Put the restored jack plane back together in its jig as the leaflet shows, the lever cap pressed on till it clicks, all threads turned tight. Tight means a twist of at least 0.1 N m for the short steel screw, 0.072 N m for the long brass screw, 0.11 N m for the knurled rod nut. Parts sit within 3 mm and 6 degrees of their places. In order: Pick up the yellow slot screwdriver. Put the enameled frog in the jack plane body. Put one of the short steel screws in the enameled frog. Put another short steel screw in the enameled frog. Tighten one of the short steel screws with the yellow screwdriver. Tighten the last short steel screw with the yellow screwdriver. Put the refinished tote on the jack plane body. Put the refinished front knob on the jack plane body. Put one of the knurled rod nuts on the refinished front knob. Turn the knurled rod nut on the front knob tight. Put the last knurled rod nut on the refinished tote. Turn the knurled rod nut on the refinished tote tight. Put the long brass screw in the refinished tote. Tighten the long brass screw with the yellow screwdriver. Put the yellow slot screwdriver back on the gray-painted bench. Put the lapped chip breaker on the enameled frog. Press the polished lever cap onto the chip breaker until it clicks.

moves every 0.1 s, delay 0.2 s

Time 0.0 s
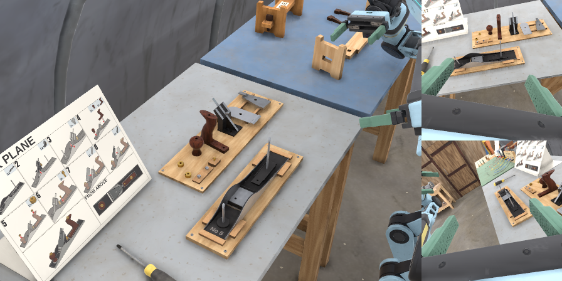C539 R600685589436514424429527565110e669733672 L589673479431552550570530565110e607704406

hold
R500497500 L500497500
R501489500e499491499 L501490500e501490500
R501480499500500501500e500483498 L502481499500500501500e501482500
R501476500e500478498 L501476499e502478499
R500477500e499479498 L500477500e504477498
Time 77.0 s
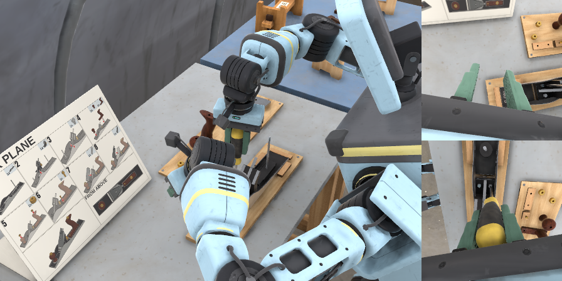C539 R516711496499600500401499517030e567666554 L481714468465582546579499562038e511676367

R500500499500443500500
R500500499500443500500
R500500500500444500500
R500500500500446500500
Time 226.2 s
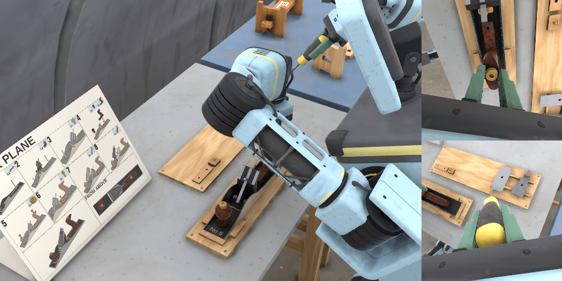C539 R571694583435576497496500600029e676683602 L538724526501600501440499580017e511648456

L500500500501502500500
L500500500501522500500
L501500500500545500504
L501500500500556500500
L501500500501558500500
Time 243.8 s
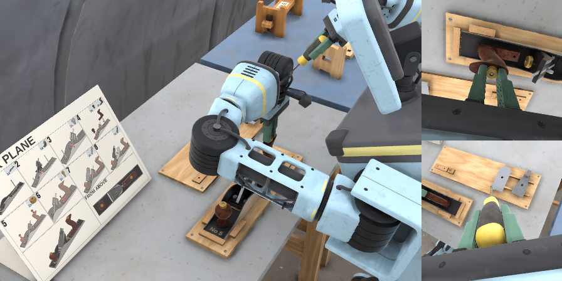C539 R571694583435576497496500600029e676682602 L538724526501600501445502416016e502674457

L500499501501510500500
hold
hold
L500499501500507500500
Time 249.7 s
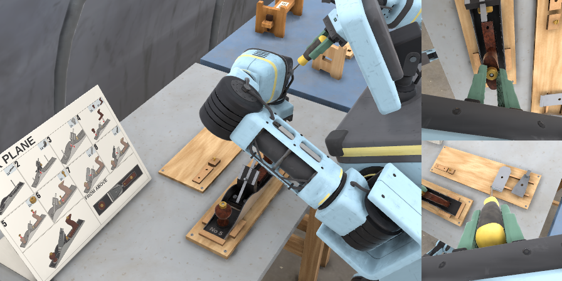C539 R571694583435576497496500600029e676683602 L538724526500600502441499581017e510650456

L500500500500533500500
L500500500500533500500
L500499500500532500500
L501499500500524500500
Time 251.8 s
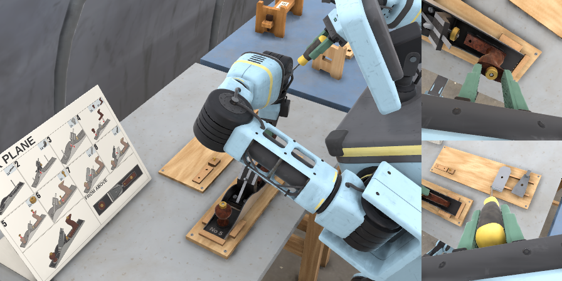C539 R571694583435576497496500600029e676683602 L538724526500600501526499596032e506658456

L500492500
L498487500500502500500
L486494504500508500497
L472507508500516500500
L463520510500520500500
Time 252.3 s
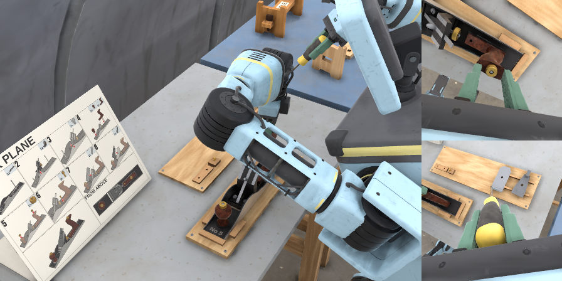C539 R571694583435576497496500600029e676683602 L537721526500600501528499596032e507657456

L461528511501522500495
L461530511501523500500
L461530511501523500500
L463529511501521500500
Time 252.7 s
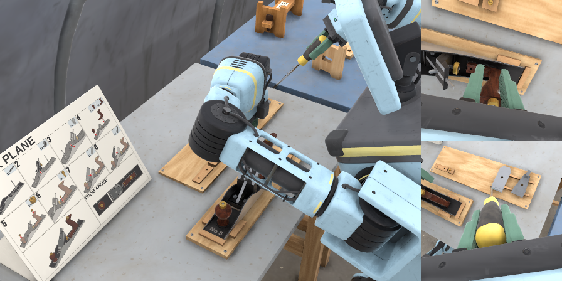C539 R571694583435576497496500600029e676683602 L523728530501600501553499585024e503665455

L467527510501519500500
L474521507500515501500
L483513504500510501497
L492506503501505500500
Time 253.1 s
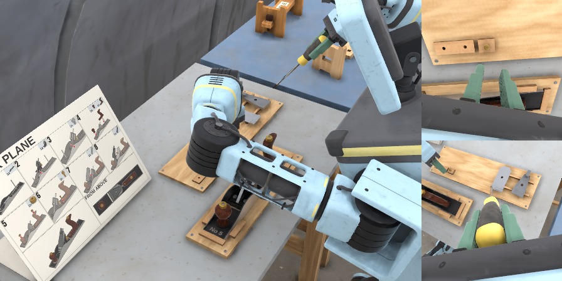C539 R571694583435576497496500600029e676683602 L506741534501600501577498563024e501676457

L498502501
hold
hold
hold
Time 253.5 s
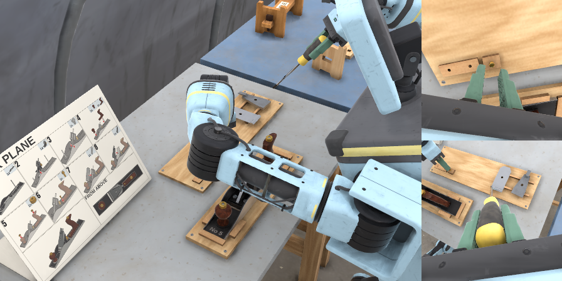C539 R571694583435576497496500600029e676683602 L502745535501600502583498556021e501679458

hold
L500506500499500501500
L500513501
L500515501
L500513500
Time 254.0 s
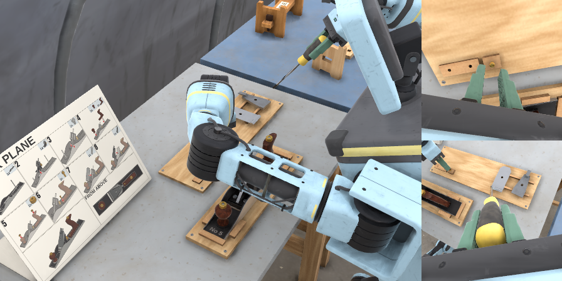C539 R571694583435576497496500600029e676683602 L501746535500600501583499556021e501679458

L501508500
L501503500
Le501496502
L500500500500500500492
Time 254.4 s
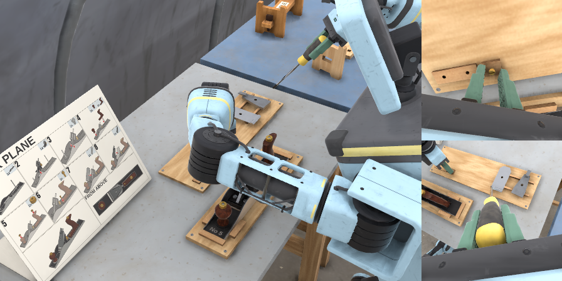C539 R571694583435576497496500600029e676683602 L502751535500600501583499556021e502682459

hold
L500500500500500500493
hold
L500500500500500500497
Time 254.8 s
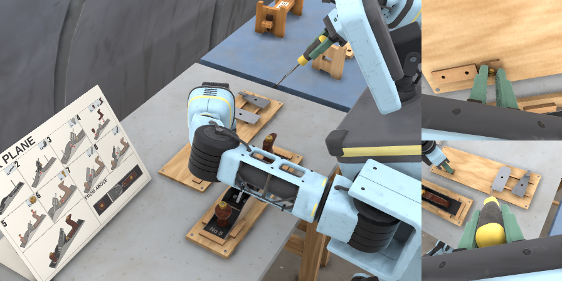C539 R571694583435576497496500600029e676683602 L502751535500600501583499556013e502681459

hold
L500500500500500500497
L500500500500500500497
L500500500500500500497
L500500500500500500497
L500500500500500500497
L500499500500500500497
L500493500500500500497
L501484498500501500497
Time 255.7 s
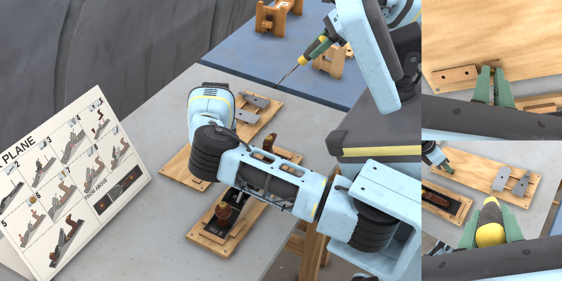C539 R571694583435576497496500600029e676683602 L502751535500600501583499556008e502681459

L509476492500510500497
L518473486500521500497
L528477478500532500497
L535482474500540500497
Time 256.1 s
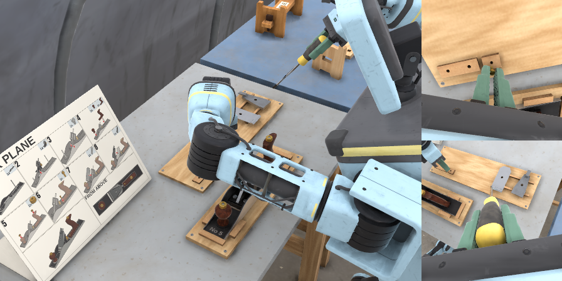C539 R571694584435576497496500600029e676683602 L503745534500600501586499551008e501678457

L536485472499543500497
L536485472499543500500
L535489473499541499500e496491487
L531494476499535499497
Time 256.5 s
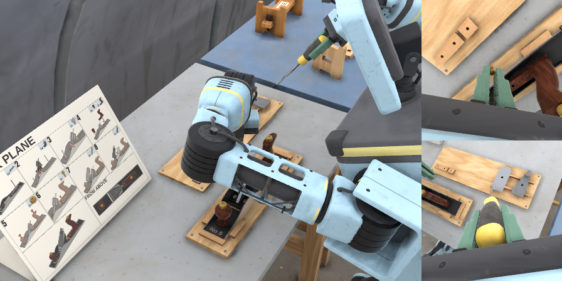C539 R571694583435576497496500600029e676683602 L518736524499600501600501497008e499672450

L520504485500522499497
L508512495
L501510499
L500504500500500500500
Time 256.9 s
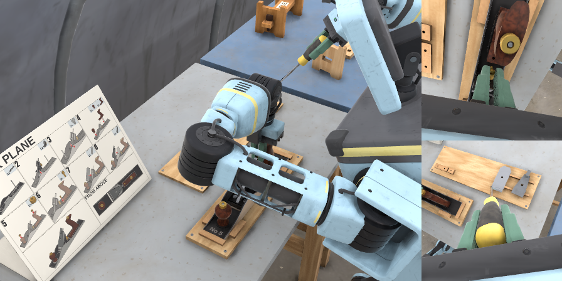C539 R571694583435576497496500600029e676683602 L531734514500600501586501449008e497670445

hold
L500500500
hold
L499503500
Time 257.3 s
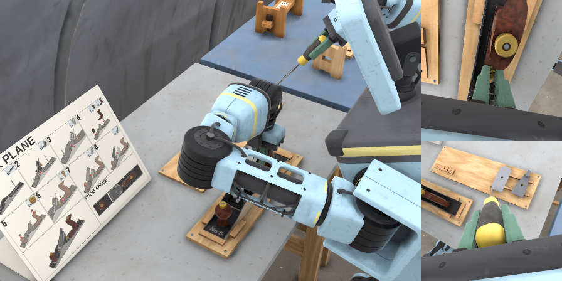C539 R571694583435576497496500600029e676683602 L531737514500600501585500448008e497672445

L498507499
L498511499
L499514499
L500514500
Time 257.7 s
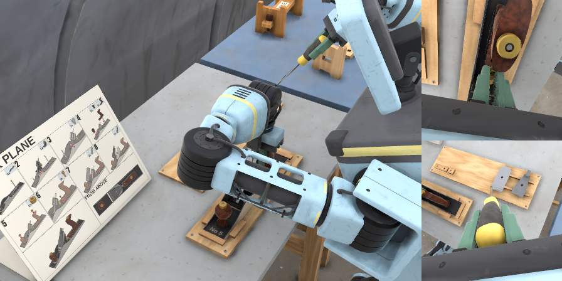C539 R571694583435576497496500600029e676683602 L530739514500600501585500448008e497673445

L501511500
hold
L500502500
hold
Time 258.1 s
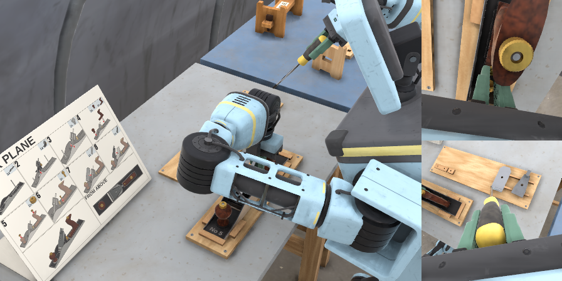C539 R571694583435576497496500600029e676683602 L530744514500600501585500448008e497676446

hold
L500501499
L500503499
L500505500
L500505500
hold
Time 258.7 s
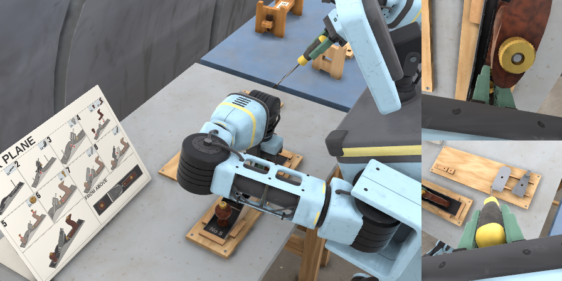C539 R571694583435576497496500600029e676683602 L530745514500600501585500448008e496677446

hold
hold
L500503500
L500506500
L500507500
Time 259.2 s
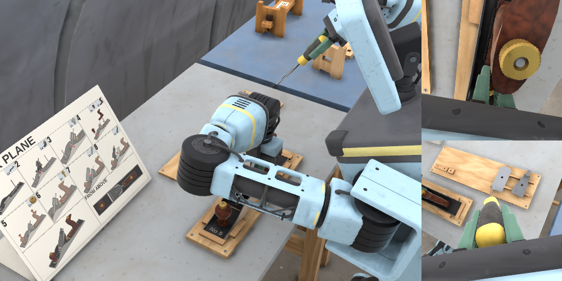C539 R571694583435576497496500600029e676683602 L530746514500600501585500448008e496677446

L500505500
L500503500
hold
hold
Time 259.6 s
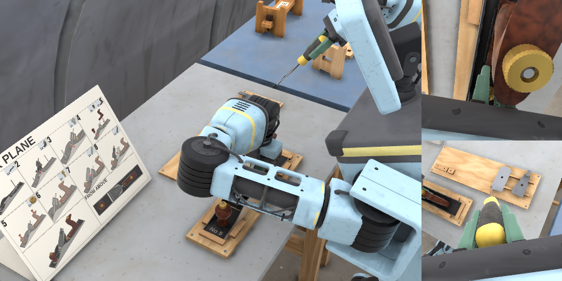C539 R571694583435576497496500600029e676683602 L530748514500600501585500448008e496679446

L500500500
L500500500500500500497
L500500500500500500497
L500500500500500500497
L500500500500500500506
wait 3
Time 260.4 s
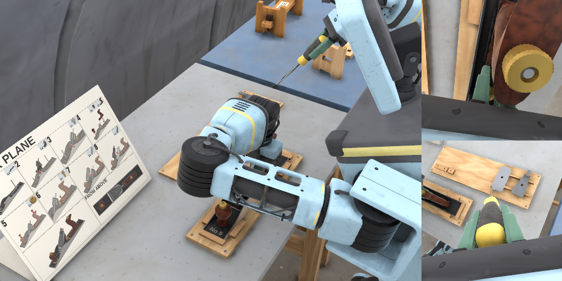C539 R571694583435576497496500600029e676683602 L530748514500600501585500448008e496679446

hold
L500494500
L500487500
L500482499
L500481499
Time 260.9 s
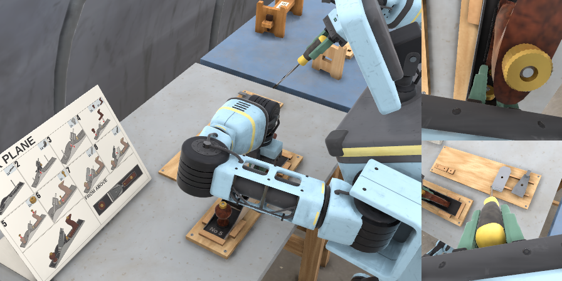C539 R571694583435576497496500600029e676683602 L530748514500600501585500448014e496678446

L500487500
hold
hold
R497494495502494500500 L499491500
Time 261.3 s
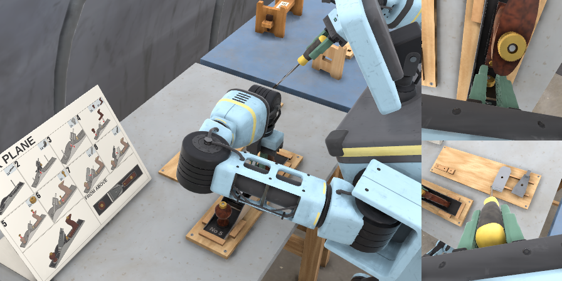C539 R571694583435576497496500600029e676683602 L530740513500600501585501448014e496675445

R494487488505486499500 L498481498501499500500
R489479479509477499500 L491473491504494500500
R485474472512469498500 L482470483508487500503
R482475466514464498500 L473471475511480501500
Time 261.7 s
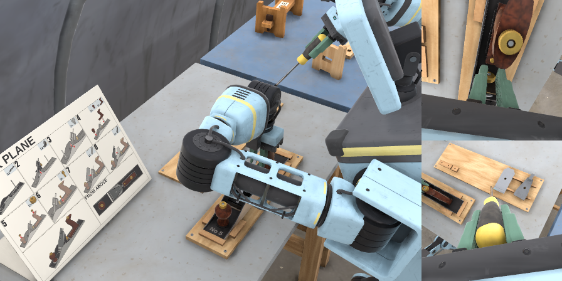C539 R570691581436577493485497599029e673681603 L530736513500600502586501449014e497673444

R480480462514463498500e451480507 L466476470513475501507e494492437
R479487460514463498500e448480504 L464481467514474500500e499498432
R478493459515461498500e444482500 L462484465515474500507e503504429
R478498459514462498500e442484496 L462486465514474500500e509508433
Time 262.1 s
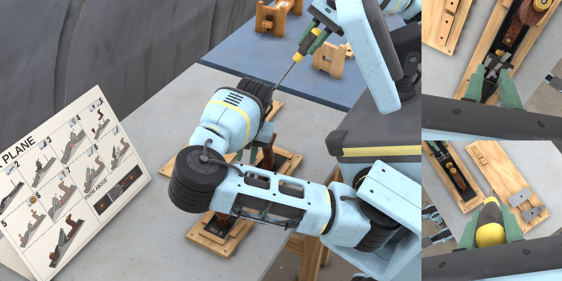C539 R562681567446581478439480577029e654674607 L519724503496599517596508475024e494668422

R478501459514462498500e441486491 L461487465514474500507e514510436
R478503461514462498500e441488486 L461488465514474500500
R478504461514462498500e441489481 L461490464514474500500
R478507461514462499500e442489475 L462493465514475501500
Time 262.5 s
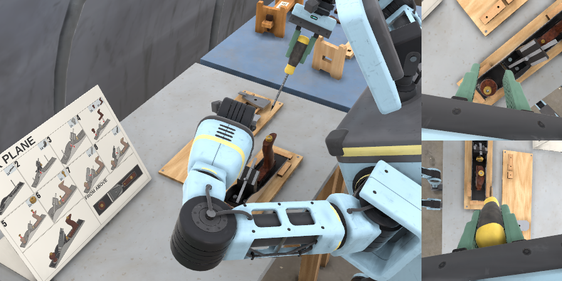C539 R553679548464589470407471524029e628667605 L502717487485593535598509517038e498671392

R479511463514462499500e447491472 L465498468512477500500
R479515465515462498500 L473500476509483500500
R480519467515463498500 L482501484506489501503
R481526470514463498500 L491501492503494501500
